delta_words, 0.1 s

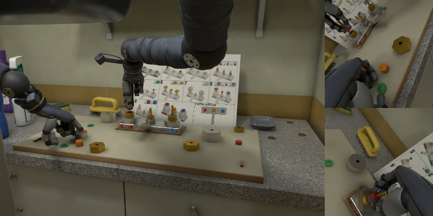R -121 232 925, 0 100 -1, -16 1 99, 13, tips 15 32 124, 24 59 125, 5 60 125, -10 43 56, -22 42 51. L -302 311 754, 0 100 1, -79 1 -62, 20, tips 16 -23 106, 17 -71 108, 6 -44 74, -10 -40 66, -21 -39 60. Camera 335, 0 26 97, 100 1 0

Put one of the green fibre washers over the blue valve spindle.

R down 4 away 1 tipaway 1 ccw 1 close 13t502513496i498493497m500494497r500500500l501500500 L right 0 open 1t500500500i500500500m500500500r500500500l500500500
